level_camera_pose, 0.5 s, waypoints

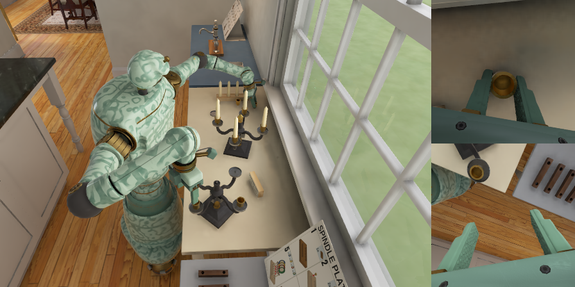R -86 685 526, 0 100 0, 62 0 -78, 69. L 250 994 1451, 32 94 -10, -29 0 -96, 28. Base. Camera 1023, 0 68 74, 100 0 0
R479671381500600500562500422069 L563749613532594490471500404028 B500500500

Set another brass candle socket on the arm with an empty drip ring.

R479671381499600500562500422069 L563742613532594490471500404000
